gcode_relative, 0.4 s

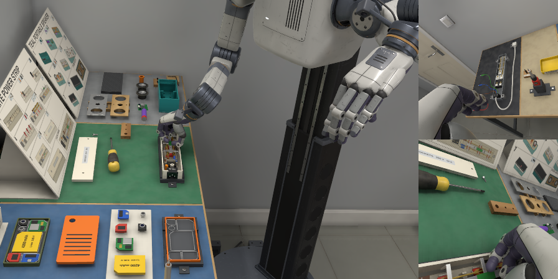R 304 -230 34, 0 -2 -100, 30 -96 1, 5, tips 17 30 106, 19 56 108, 7 44 68, -10 41 61, -21 40 56. L 428 455 466, 0 0 -100, -100 0 0, 96, tips 15 12 123, 21 -106 124, 4 -106 125, -13 -107 122, -28 -104 102. Base. Camera 1131 881 846, -58 -65 -49, -78 62 10

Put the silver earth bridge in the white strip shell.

T1 G91 G1 X-0.1 Y-0.1 Z-1.7 A0.0 B0.0 C0.0 S2.4
